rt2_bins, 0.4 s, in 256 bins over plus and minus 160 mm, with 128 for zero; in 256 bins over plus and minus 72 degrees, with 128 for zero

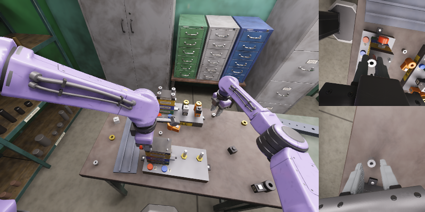R 668 -292 50, 0 -1 -100, -90 -43 0, 36. L 346 65 215, -1 0 -100, 100 0 -1, 19. Base. Camera 128 6 671, 67 5 -74, 8 -100 0

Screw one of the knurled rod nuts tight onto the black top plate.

0 128 128 128 128 128 128 156 129 128 122 128 128 131 255 128 128 128
